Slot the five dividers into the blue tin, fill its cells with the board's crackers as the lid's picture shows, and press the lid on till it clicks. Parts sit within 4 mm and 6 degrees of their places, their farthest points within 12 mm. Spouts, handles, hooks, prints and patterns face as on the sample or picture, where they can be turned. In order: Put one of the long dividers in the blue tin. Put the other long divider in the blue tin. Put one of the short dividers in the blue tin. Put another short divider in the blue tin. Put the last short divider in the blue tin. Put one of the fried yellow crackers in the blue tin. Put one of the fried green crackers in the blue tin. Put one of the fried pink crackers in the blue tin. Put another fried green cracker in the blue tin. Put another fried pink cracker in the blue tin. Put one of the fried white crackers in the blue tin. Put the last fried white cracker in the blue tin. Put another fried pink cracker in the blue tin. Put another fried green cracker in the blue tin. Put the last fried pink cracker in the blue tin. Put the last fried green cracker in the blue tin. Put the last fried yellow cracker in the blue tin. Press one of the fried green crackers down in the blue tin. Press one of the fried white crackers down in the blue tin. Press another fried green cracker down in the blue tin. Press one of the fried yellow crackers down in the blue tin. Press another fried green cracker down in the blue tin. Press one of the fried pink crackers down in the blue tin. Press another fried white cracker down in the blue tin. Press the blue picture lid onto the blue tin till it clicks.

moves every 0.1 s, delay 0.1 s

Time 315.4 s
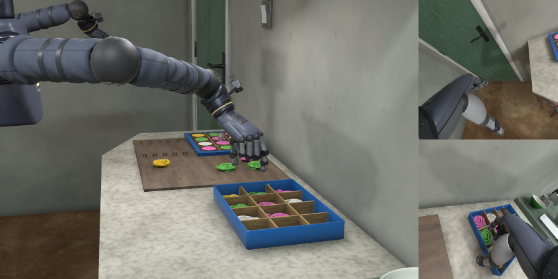C514 R524585549507600507576499435045t515506625i515587625m506544574r491540566l479539560e459518498 L404540728500600500432500427096t515512623i521394624m504394625r487393622l472396602e308510713

R487500550498504503500
R487501550498504502500e516500545
R486502551498503502500e514501548
R487502549498503502500e510501546
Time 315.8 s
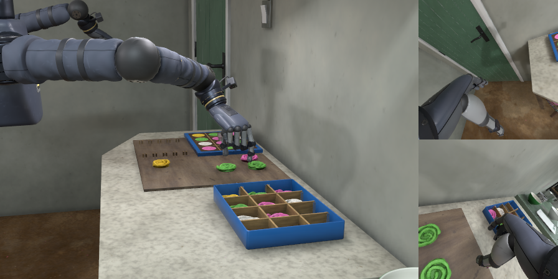C514 R518586570503600503572500431045t515506625i515587625m506544574r491540566l479539560e466519518 L404540728500600500432500427096t515512623i521394624m504394625r487393622l472396602e308510713

R489505543498503502500
R491506535499503502500
R493508524
R496509513500501501500
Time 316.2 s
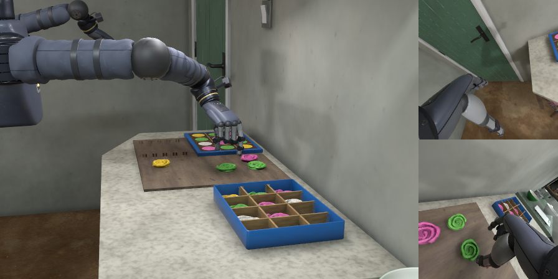C514 R513588588500600501569500428045t515506625i515587625m506544574r491540566l479539560e468522533 L404540728500600500432500427096t515512623i521394624m504394625r487393622l472396602e308511713

R499505505
hold
R500500500
hold
R500501500
R500506499
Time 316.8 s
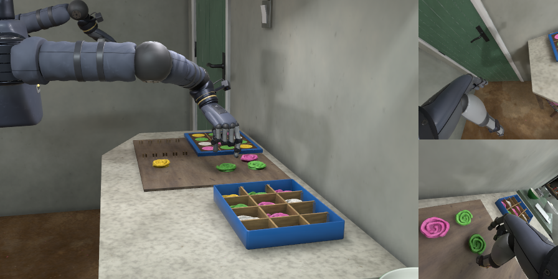C514 R513590590500600501568501427045t515506625i515587625m506544574r491540566l479539560e468523535 L404540728500600500432500427096t515512623i521394624m504394625r487393622l472396602e308511713

R500512499499501499500
R500518499
R500521500
R500519500e500508505
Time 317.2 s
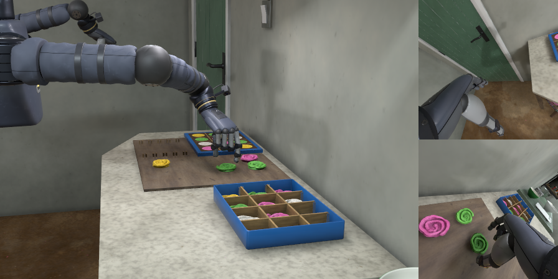C514 R513596590501600500568499426045t515506625i515587625m506544574r491540566l479539560e468527536 L404540728500600500432500427096t515512623i521394624m504394625r487393622l472396602e308511713

R500513500e500504504
R500506500
hold
hold
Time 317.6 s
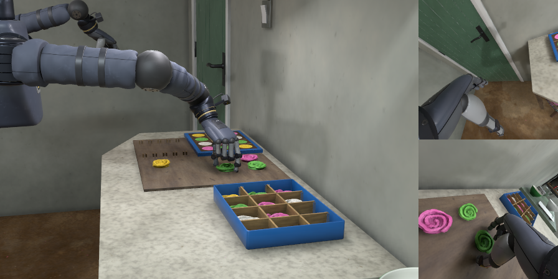C514 R513601590501600500568499427045t515506625i515587625m506544574r491540566l479539560e468528537 L404540728500600500432500427096t515512623i521394624m504394625r487393622l472396602e308511713

Rt500503500i499496500
Ri499495500
Rt500503500i500495500
Rt500503500i500495500
Rt500503500i500495500
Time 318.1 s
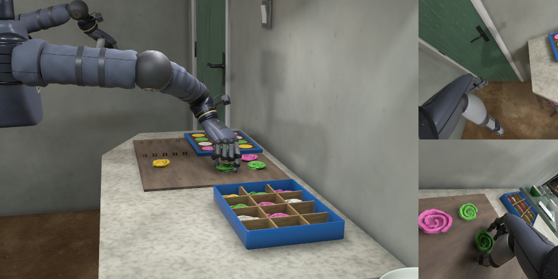C514 R513601590501600500568499427039t515509625i515582625m506544574r491540566l479539560e468528537 L404540728500600500432500427096t515512623i521394624m504394625r487393622l472396602e308511713

Rt500503500i500495500
Rt500503500i500495500
Rt500503500i500495500
Ri500497500l500500499
Rt501507499i501493499m500500498r500500498l500500498
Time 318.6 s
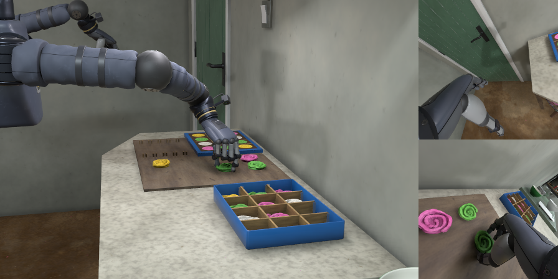C514 R513601590501600500568499427034t515511625i515577626m506544574r491540565l479539559e468528537 L404540728500600500432500427096t515512623i521394624m504394625r487393622l472396602e308511713

Rt501512499i502489498m500500497r500500497l500500497
Rt501511499m500500497l501500497
Rt500513499i501488498m500500497r499500497
Rm500500497r499500497l501501497
Rt501513499m500500497
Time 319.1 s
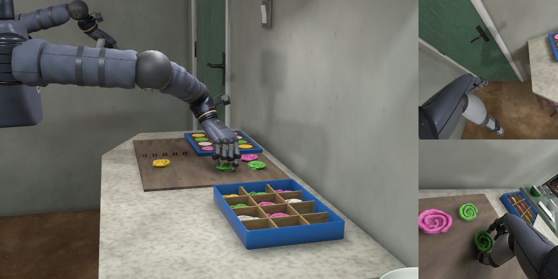C514 R513601590501600500568499427032t515512624i515575625m506544570r490540561l479539556e468528537 L404540728500600500432500427096t515512623i521394624m504394625r487393622l472396602e308511713

Rm500500497r500500497l500500498
Rm500500497r500501497l500500498
R499499500
R499492500m500500497r500501498l500501498
